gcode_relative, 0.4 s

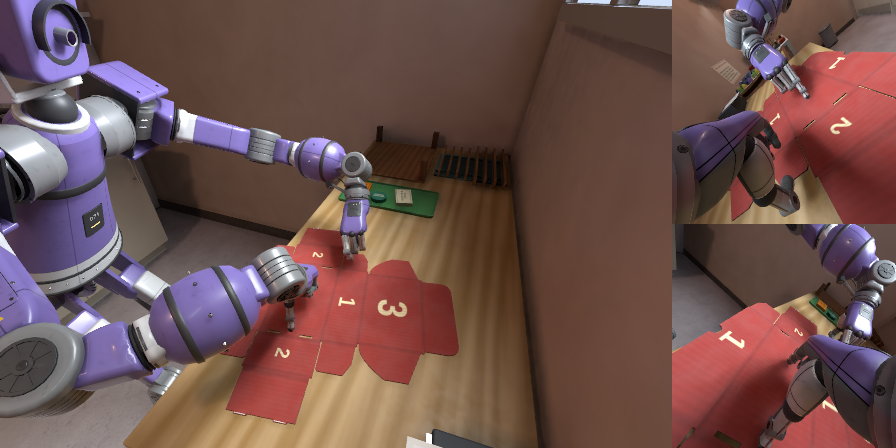R 515 -26 832, 1 0 -100, 0 100 0, 73, tips 15 -13 123, 15 106 124, 6 44 74, -10 41 66. L 611 152 840, 14 -10 -98, 1 99 -10, 28, tips 16 -17 107, 17 -77 107, 6 -44 74, -10 -40 66. Base. Camera 691 -450 1372, -16 79 -59, 98 19 -2

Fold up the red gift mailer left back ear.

T1 G91 G1 X0.0 Y0.0 Z0.0 A0.0 B0.0 C0.0 S58.1
T2 G91 G1 X1.5 Y-0.4 Z-19.4 A0.1 B-0.1 C-0.3 S28.2
